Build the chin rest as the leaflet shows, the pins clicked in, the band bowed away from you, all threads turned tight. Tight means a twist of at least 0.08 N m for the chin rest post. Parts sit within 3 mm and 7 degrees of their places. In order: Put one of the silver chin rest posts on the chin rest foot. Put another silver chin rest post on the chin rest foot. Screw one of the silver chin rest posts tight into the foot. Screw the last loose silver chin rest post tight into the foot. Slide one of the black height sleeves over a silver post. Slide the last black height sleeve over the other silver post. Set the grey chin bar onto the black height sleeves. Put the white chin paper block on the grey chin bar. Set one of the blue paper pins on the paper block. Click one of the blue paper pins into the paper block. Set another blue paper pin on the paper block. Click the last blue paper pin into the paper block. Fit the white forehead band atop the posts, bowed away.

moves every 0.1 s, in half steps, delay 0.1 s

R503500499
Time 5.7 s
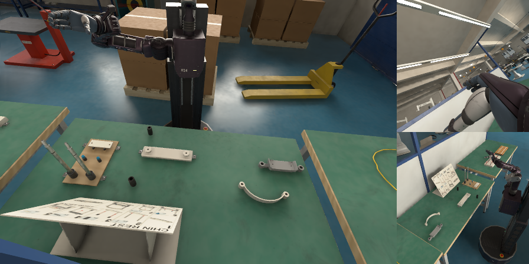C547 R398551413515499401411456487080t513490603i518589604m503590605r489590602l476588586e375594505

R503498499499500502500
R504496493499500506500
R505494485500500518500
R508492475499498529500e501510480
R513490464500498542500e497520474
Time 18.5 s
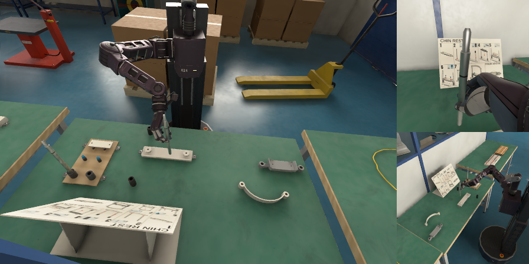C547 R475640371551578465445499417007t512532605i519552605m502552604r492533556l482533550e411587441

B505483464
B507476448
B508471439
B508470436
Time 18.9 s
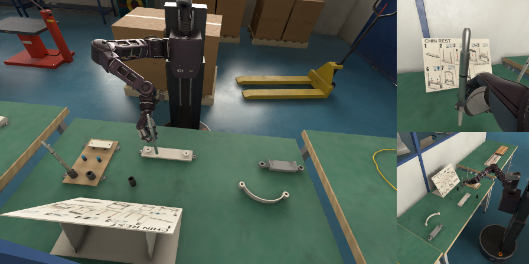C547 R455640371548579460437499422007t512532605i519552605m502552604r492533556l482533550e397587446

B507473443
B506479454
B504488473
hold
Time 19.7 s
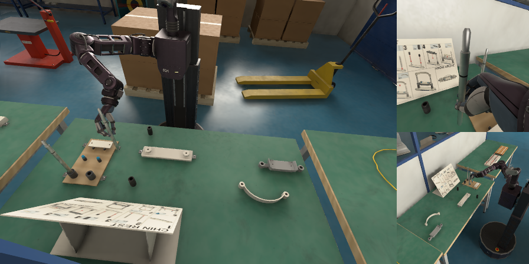C547 R416640376540578452424499435007t512532605i519552605m502552604r492533556l482533550e372587460

hold
hold
R541500502500486500500
R580502506502472501500
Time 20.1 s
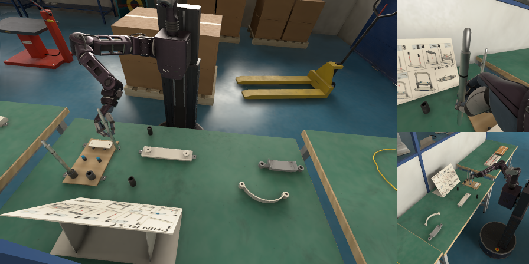C547 R415640376540578452424499435007t512532605i519552605m502552604r492533556l482533550e372587460

R606502505501464503500
R608502506501464503500
R606502507499462502500e538494467
R604504506500462500500e540492468
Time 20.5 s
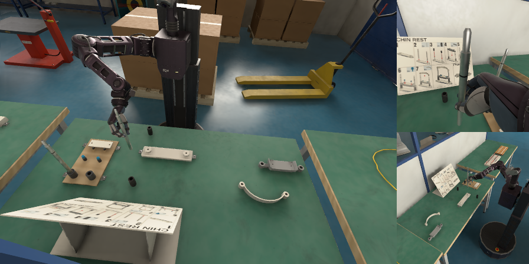C547 R432640377548579462439498421007t512532605i519552605m502552604r492533556l482533550e377587455

R605502504500462500500
R606504505500462500500
R606504507499460502500
R606504507499460502500
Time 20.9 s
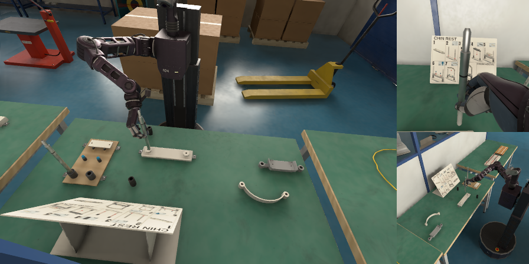C547 R453641378555579475461499408007t512532605i519552605m502552604r492533556l482533550e386586448

R606502505499462502500e561492467
R606502505500462500500e567490468
R602502505500464500500e570488472
R596504504499466502500e566500474
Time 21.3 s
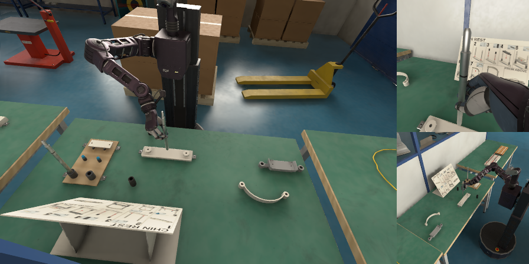C547 R473642379559580490487498401007t512532605i519552605m502552604r492533556l482533550e398585442

R584506505499472502500e558512477
R572512504499476502500
R547524503498484499500
R525532503
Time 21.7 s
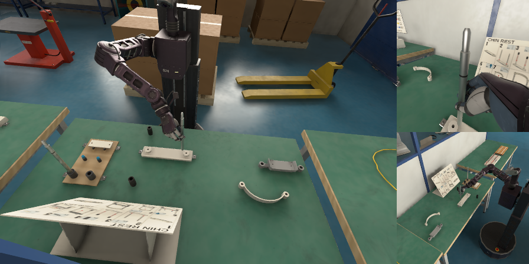C547 R490644380559581503507498400007t512532605i519552605m502552604r492533556l482533550e410586437

R509524504500498500500
hold
hold
R502500501
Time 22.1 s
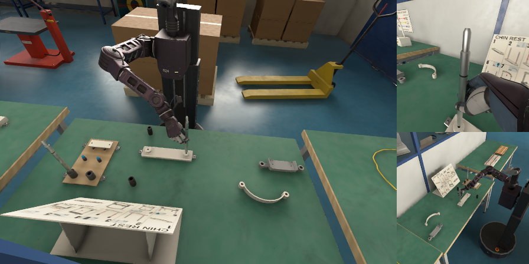C547 R493649381559581505511498401007t512532605i519552605m502552604r492533556l482533550e412590436

R500500500
R499502502
R499506502
R499512502
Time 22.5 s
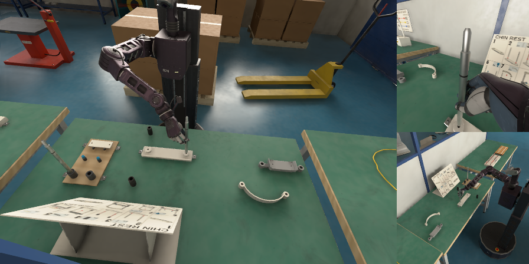C547 R493649381559581505510498401007t512532605i519552605m502552604r492533556l482533550e412590436

R499514502
R501510503
R501506503
R503506504500508500500
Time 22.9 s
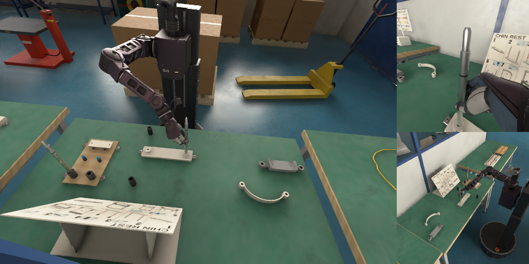C547 R493651381559580504510498401007t512532605i519552605m503552604r492533556l482533550e411592436

R503506504500522500500
R502506505500534500500
R502506505502540501500
R503504504502542501500
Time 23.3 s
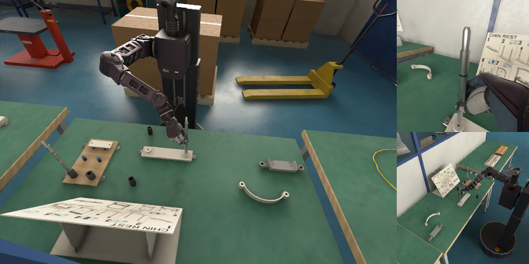C547 R493651381560580497499497400007t512532605i519551605m503552604r492533556l482533550e410596435

R505504504500542500500
R505504504500542500500
R504504506500542500500
R506504505500542500500
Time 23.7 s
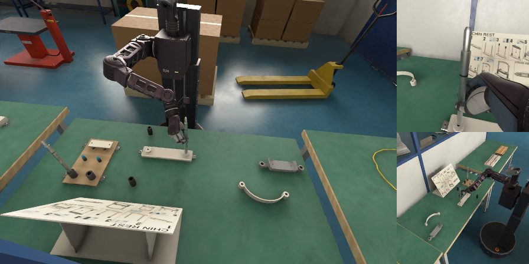C547 R493651381557580481471498404007t512532605i519551605m503552604r492533556l482533550e413599434

R506504505499542502500
R505504504501542503500e552494494
R505504504502542501500
R505504504500542500500
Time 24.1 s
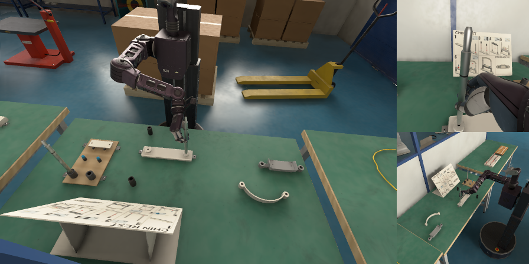C547 R493651381549580466446497416007t512532605i519551604m503552604r492533556l482533550e421600433

R506506505500540500500e558490499
R505504503502532501500e559472502
R504504502502518501500
hold
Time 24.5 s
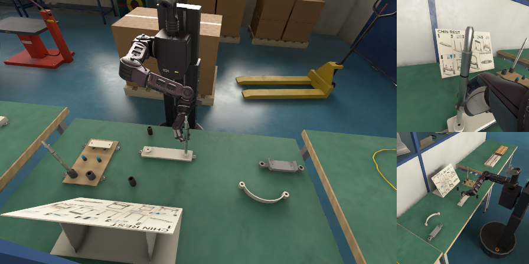C547 R493651381539580455427498432007t512532605i519551604m503552604r492533556l482533550e432597433

hold
R498502499500486500500
R498502499500470500500e459512498
R496500498499460502500
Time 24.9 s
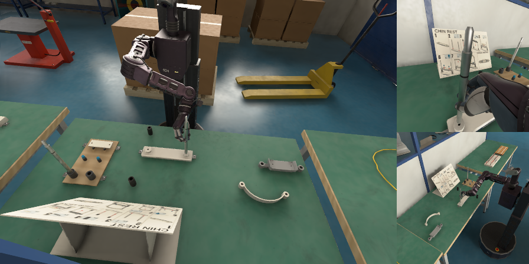C547 R493651381539580455426498432007t512532605i519551604m503552604r492533556l482533550e432596433

R497498501500460500500
R500496500500460500500
R500496500500458500500
R498494499500458500500
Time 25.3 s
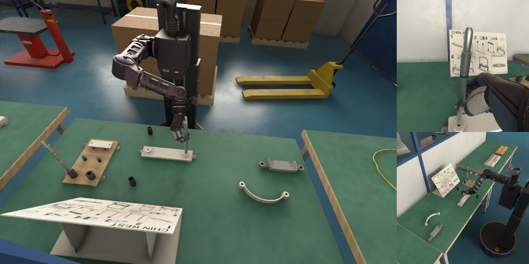C547 R493651381549580467447498415007t512532605i519551605m502552604r492533556l482533550e422596433

R496494498500460500500
R499494497500460500500
R499494497500460500500
R501494498500460500500
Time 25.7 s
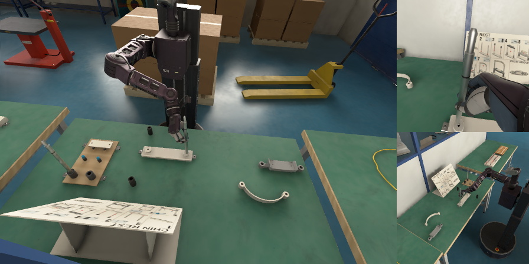C547 R493650381556580482472498404007t512532605i519551605m502552604r492533556l482533550e415595434

R498494499500460500500
R500496500500458500500
R499494497500462500500
R501494498498474499500
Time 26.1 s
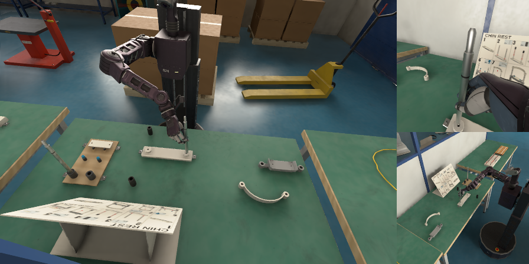C547 R493649381559581498499498400007t512532605i519551605m502552604r492533556l482533550e411593436

hold
hold
hold
R505498504501500507500
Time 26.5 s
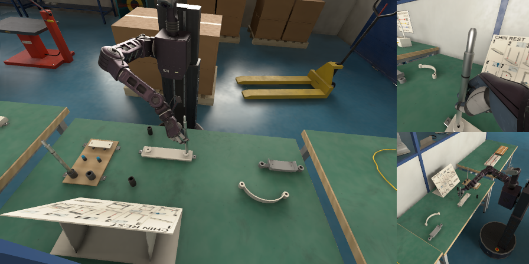C547 R493649381560580504511497401007t512532605i519551605m502552604r492533556l482533550e411590436

R506498505500500513500
R506496505501500512500
hold
hold
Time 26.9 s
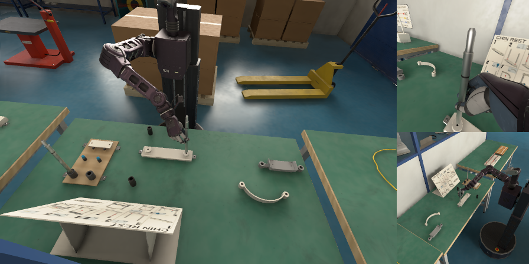C547 R493649381555584505511498401007t512532605i519551605m502552604r492533556l482533550e414587436

hold
R501504503
R501510503
R501514503
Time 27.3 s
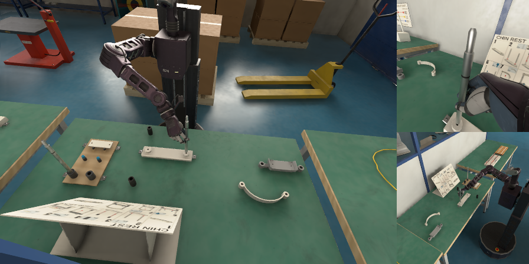C547 R493649381555584505511499401007t512532605i519551605m502552604r492533556l482533550e414587436

R502512501
hold
R501502503500504500500
R501502503500516500500
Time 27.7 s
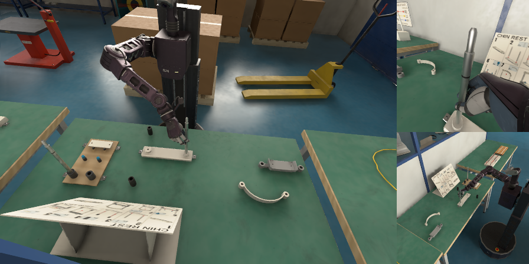C547 R493651382555584505511499401007t512532605i519551604m502552604r492533556l482533550e414589436

R501502503500530500500
R503502504500538500500
R503500504500540500500
R503500504500540500500
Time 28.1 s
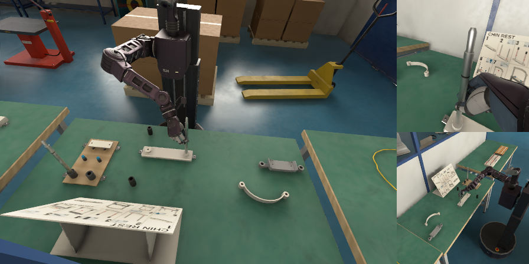C547 R493651382555584496495499400007t512532605i519551604m503552604r492533556l482533550e414592435

R503500504500542500500
R503500504499542502500
R503500504499540502500
R503500504500540500500
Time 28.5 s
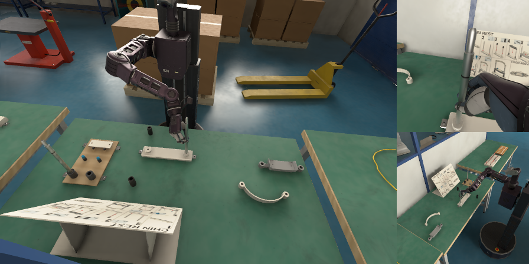C547 R493651381551584481467499406007t512532605i519551604m503552604r492533556l482533550e418594434

R503500504500540500500e538516494
R503500504500540500500e538528494
R503500504500540500500e536536495
R503502504500540500500e546516498
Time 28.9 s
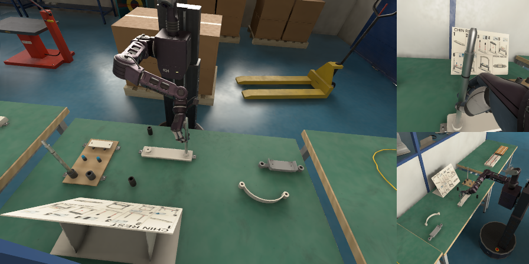C547 R494651381544584468443499418007t512532605i519551604m503552604r492533556l482533550e425597433

R504502502500538500500e556478503
R502500501500526500500
hold
hold
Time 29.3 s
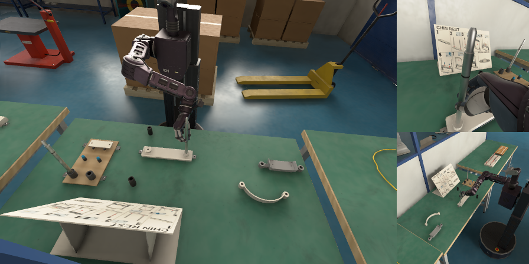C547 R494651381536584458425499434007t512532605i519551604m503552604r492533556l482533550e434596433

Rt500507498i500498499m500496498
Rt500502500i500499500m500499500
Rt500499500i500501500m500501500
Rt500497500i500503500m500504500
